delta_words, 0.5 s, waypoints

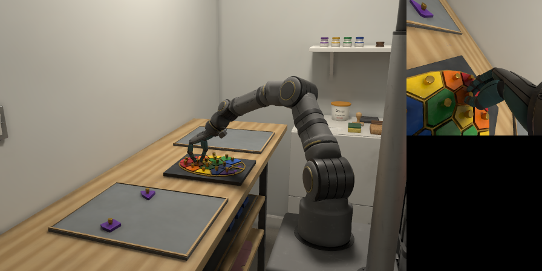R -31 469 1306, -4 100 4, -98 -5 17, 10, tips 13 27 104, 21 48 105, 6 50 106. Base. Camera 512, -1 28 96, 100 2 0

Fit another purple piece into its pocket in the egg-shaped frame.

R left 33 up 22 near 51 ccw 13 tipright 1 open 24t500489500i499514500m500512500 B500500500
